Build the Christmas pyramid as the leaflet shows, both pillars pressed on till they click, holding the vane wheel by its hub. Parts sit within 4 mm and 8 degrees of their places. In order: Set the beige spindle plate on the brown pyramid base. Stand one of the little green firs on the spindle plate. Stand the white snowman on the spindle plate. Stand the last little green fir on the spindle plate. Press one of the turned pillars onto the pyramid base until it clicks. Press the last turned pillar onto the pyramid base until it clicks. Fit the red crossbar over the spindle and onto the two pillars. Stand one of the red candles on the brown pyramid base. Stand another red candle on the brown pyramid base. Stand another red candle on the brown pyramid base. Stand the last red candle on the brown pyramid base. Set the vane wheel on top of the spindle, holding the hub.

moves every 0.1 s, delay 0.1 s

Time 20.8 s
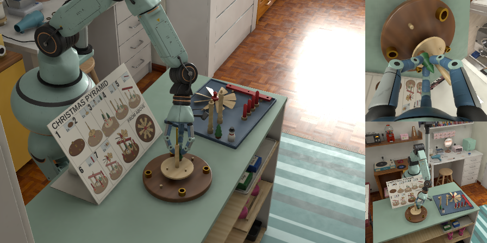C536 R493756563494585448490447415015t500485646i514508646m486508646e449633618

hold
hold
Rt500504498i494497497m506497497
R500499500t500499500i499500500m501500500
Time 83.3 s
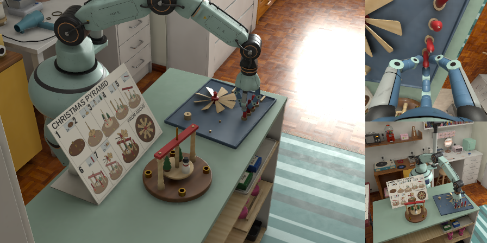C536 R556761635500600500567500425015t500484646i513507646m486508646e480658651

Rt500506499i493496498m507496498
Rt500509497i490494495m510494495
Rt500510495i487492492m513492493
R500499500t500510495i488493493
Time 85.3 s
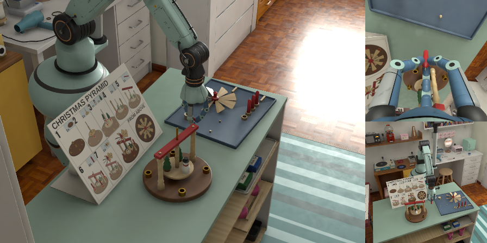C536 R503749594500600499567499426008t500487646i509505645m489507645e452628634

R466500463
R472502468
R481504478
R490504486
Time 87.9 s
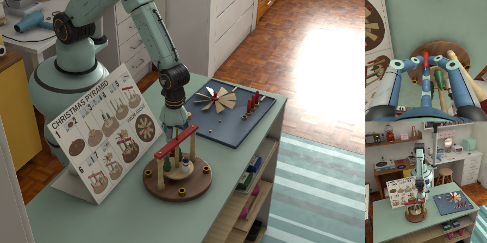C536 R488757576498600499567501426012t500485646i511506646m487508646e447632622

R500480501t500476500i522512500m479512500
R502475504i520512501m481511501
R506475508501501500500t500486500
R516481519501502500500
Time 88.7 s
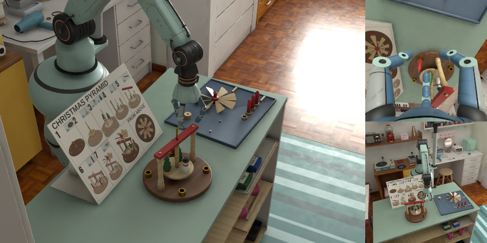C536 R501744591498600499563500423061t500461647i533519647m466520647e448626632

R540501540501506499500
R541502539500506499500
R541502539500506499500
R541502537501507499500
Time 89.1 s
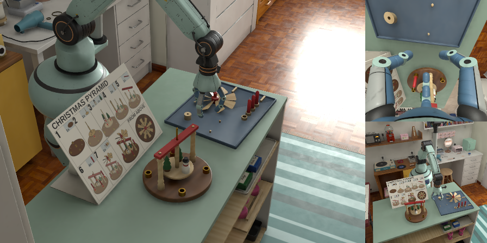C536 R521745610499600499555500416062t500461647i533520647m466520647e458630641

R541503537501507499500
R541504536500506499500
R543504537500505499500
R543504536501505499500
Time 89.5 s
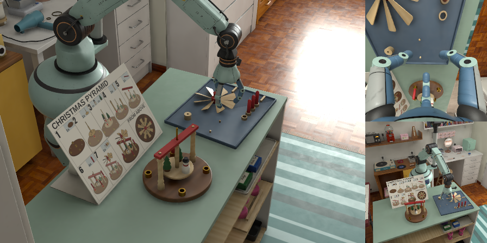C536 R540746627499600500547500412062t500461647i533520647m466520647e468639648

R542504533501504499500
R540506530500503499500
R536507527500502499500
R524507518
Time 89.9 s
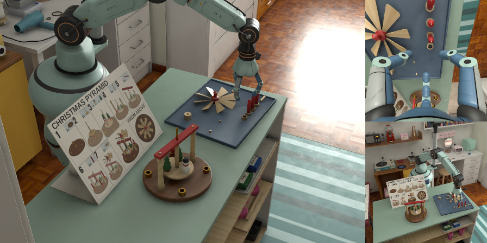C536 R555748639499600500542500409062t500461647i533520647m466520647e476648652

R513506510
R506505504
R503504502
hold
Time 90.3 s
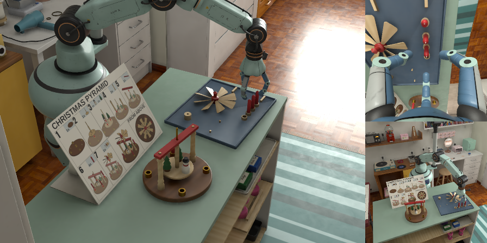C536 R561750643500600500542500409062t500461647i533520647m466520647e480656655

hold
hold
R500511499t500506500i495497500m505497500
R500522499t500512500i490494500m510494500
R500523499t500512500i490494500m510494500
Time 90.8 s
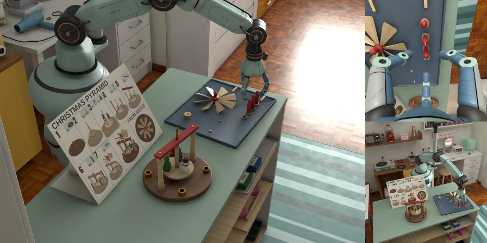C536 R561753643500600500542500409060t500462647i533519647m467519647e481657655

R500517499t500512500i490494500m510494500
R500511500t500512500i490494500m510494500
R500506500t500512500i490494500m510494500
Rt500511500i489494500m511494500
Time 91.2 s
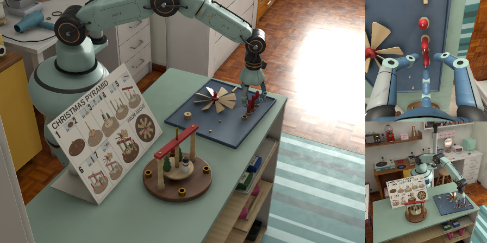C536 R561761643500600500542500409032t500477647i521512647m479512647e483662655

Rt500502499i496498498m504498498
R500500500t500506497i492495496m508495496
Rt500502499i498498499m502498499
Rt500506499i493496498m507496498
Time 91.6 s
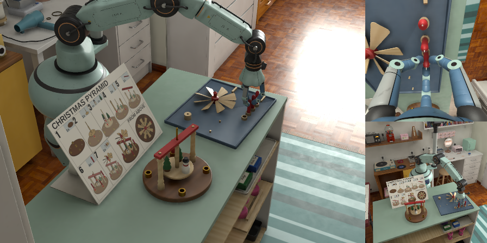C536 R561761643500600500542500409011t500486645i512507645m488507645e483662655

Rt500509497i489494495m511494495
R500499500t500511495i487492493m513493493
R500492500
R499484498
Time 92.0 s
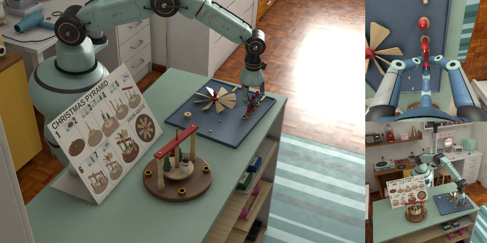C536 R561761643500600500542500409009t500488646i511506646m489506646e483662655

R495482488m512493493
R490484475
R484489461500501500500
R480491451500502500500
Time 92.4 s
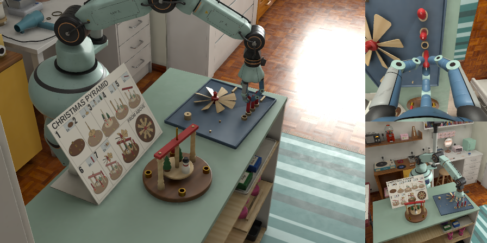C536 R559754637500600500542500409009t500488646i511506646m489506646e480657652

R477493448500504500500
R475494447500506500500
R475495448500508500500
R475496447499509501500
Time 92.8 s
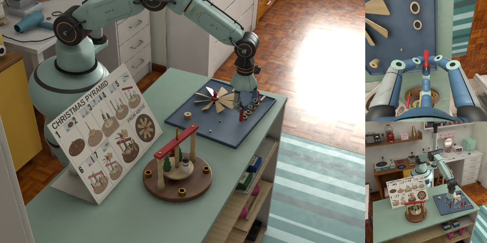C536 R547751612501600501535500406009t500488646i511506646m489506646e473650639

R474497447499510501500
R474497448500510500500
R472497448500510500500
R472497449499510500500
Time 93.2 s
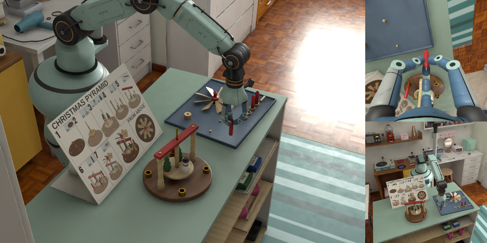C536 R537750592501600500523500403009t500488646i511506646m489506646e468649630

R472498448499509500500
R472500450500508501500i487494493
R473501453500506501500
R475502458499504500500
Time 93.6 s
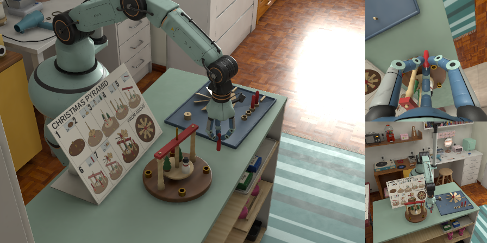C536 R525749570500600500509500400009t500488646i511506646m489506646e462651620

R482504471499502500500
R489505483
R495505492
R498504497
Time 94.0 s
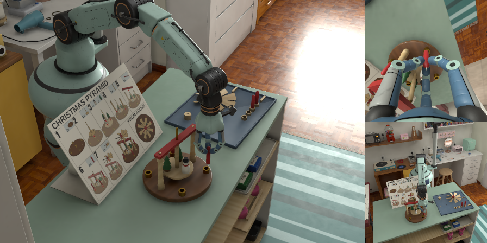C536 R516751556500600500505500400009t500488646i511507646m489506646e458655612

hold
hold
hold
R500503500
R499507499
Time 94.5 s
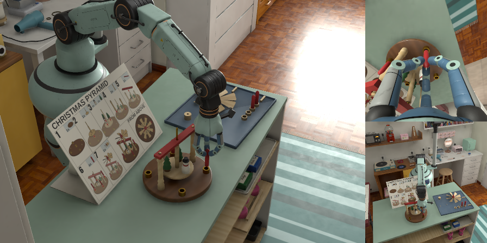C536 R516751555500600500505500400009t500488646i511507646m489506646e458655612

R499509499
R500509500
R500510500
R500510500
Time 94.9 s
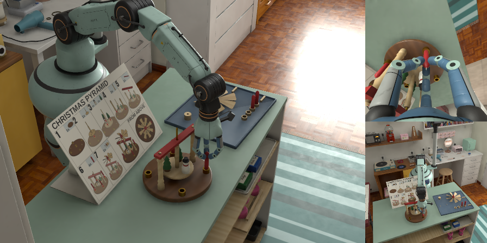C536 R515755555500600500505500400009t500488646i511507646m489506646e459656611

R500507500
R500504500
hold
hold
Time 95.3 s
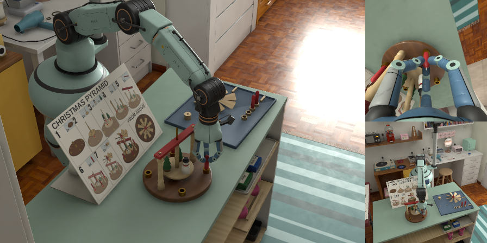C536 R515758555500600500505500400009t500488646i511507646m489506646e459658611

Ri488493493m513494493
hold
Rt500507497i491494495m510495495
Rt500502499i497498498m503498498
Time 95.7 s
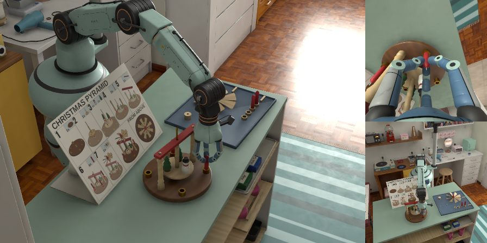C536 R515758555500600500505500400009t500488646i511507646m489507646e459658611

R500499500t500499500i501501500m499500500
Rt500497500i502502500m497501500
R500498500t500495500i504503500m496502500
R500490500t500482500i515509500m484509500
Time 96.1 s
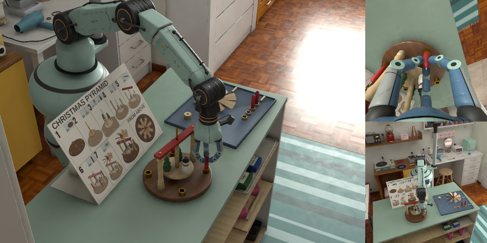C536 R515757555500600500505500400014t500485646i513508646m487508646e459658611

R500481501t500476500i521512500m479512500
R502475503i518510501m482510501
R505475508
R513480520500498501500
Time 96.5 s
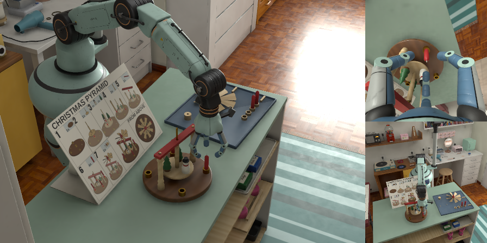C536 R516749556500600499505499400057t500463646i531519646m468518646e458654612

R521487533500496501500
R526493542500495500500
R527497546500494500500
R527499547501493500500
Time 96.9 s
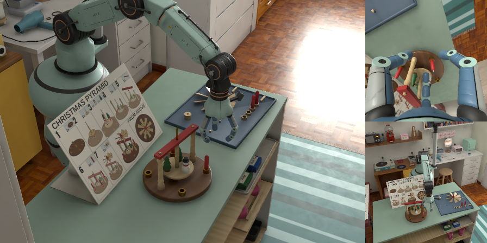C536 R525744571500600499511499401062t500461646i533520647m466519647e461649620

R527500547501493500500
R528500548500492500500
R527501549500491500500
R525502548501492500500
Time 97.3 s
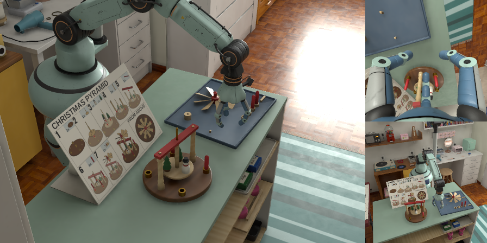C536 R538744592500600499523499403062t500461646i533520647m466519647e467647630

R525502548501492500500
R525502548501492499500
R525503549500492499500
R524504550500493500500
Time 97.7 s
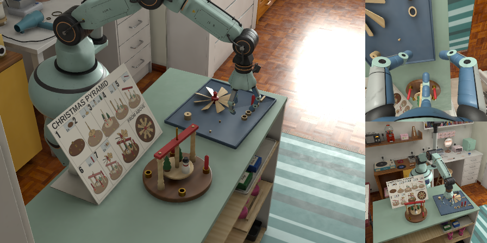C536 R549745613500600500535500406062t500461646i533520647m466519647e472649640

R524503550501495500500
R523504550501496500500
R522505549
R520506545500499499500
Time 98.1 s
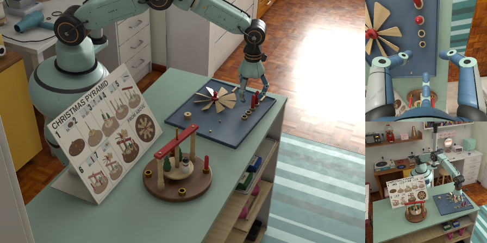C536 R559747635499600500542500409062t500461646i533520647m466519647e478654650

R516507539
R511507527
R506506514
R502505506
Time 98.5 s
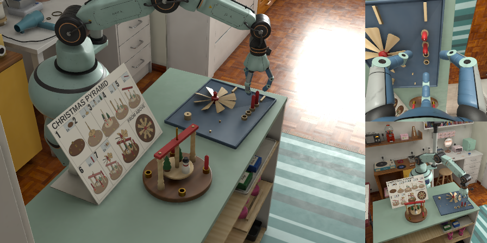C536 R565750649500600500542500409062t500461646i534520647m466519647e482660658

R501503503
hold
hold
hold
R500512499t500511501i489494500m511494500
